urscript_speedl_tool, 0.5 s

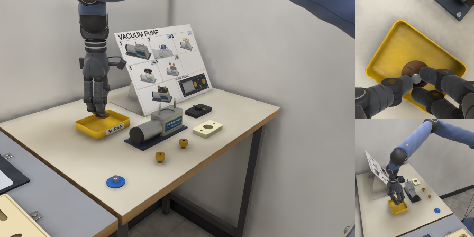R -223 374 859, 0 100 0, -10 0 -99, 2, tips 0 -14 176, 15 15 178, -15 6 177. Base. Camera 444, 2 42 91, 100 -5 0

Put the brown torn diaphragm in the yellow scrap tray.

speedl(in_tool([0.000, 0.002, 0.042, 0.00, 0.00, 0.00]), a=5)
rq_move(255)
set_thumb([0.000, 0.000, 0.000])
set_index([0.000, 0.000, 0.000])
set_middle([0.000, 0.000, 0.000])
set_base([0.000, 0.000, 0.000])
